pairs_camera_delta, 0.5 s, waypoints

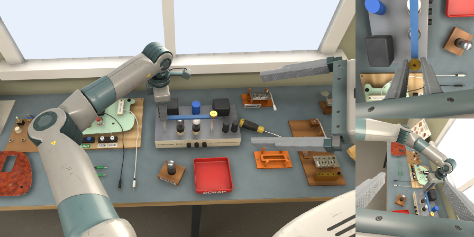R 162 -21 534, -79 5 61, 22 -91 36, 128. L -51 -15 1011, 3 61 79, 15 78 -61, 26. Base. Camera 957, -3 -61 -79

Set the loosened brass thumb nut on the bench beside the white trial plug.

R: position x=+0 y=+0 z=+0 | L: position x=+0 y=+1 z=+0 rotation rx=-1.8 ry=-42.1 rz=-54.2 grip=-26 | base forward=+0 left=+0 turn_left=+0.0
